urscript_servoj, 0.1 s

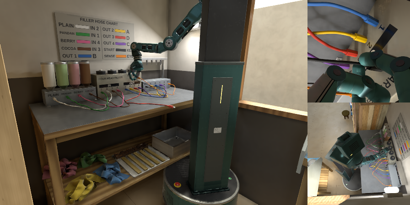R joints -61 35 58 8 -106 32, 346 442 126, 36 21 -91, 79 45 42, 15, tips 0 29 106, 8 5 149, -8 4 149. Torso joints 792. Base. Camera -1029 522 298, 95 -17 -25, -17 -99 1
servoj([-1.0574, 0.6061, 1.0202, 0.1460, -1.8513, 0.5579])
rq_move(228)
set_thumb([0.000, 0.029, 0.106])
set_index([0.008, 0.005, 0.149])
set_middle([-0.008, 0.004, 0.149])
set_torso([0.792])
set_base([0.000, 0.000, 0.0000])

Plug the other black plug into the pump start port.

servoj([-1.0576, 0.6051, 1.0225, 0.1460, -1.8522, 0.5582])
rq_move(219)
set_index([-0.012, -0.007, 0.134])
set_middle([0.013, -0.008, 0.133])
set_base([0.000, 0.000, -0.0005])
